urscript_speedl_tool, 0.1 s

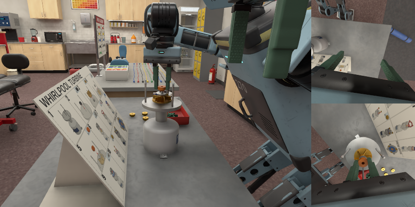R 23 154 629, 0 100 0, -98 1 20, 26. L 124 27 260, 0 100 0, -4 0 -100, 110. Base. Camera 375, 0 32 95, 100 -1 0

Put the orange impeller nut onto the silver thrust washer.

speedl(in_tool([0.000, 0.000, 0.021, 0.00, 0.00, 0.00]), a=5) # right
rq_move(218) # right
speedl(in_tool([0.000, 0.000, 0.000, 0.00, 0.00, 0.00]), a=5) # left
rq_move(0) # left
set_base([0.000, 0.000, 0.00])
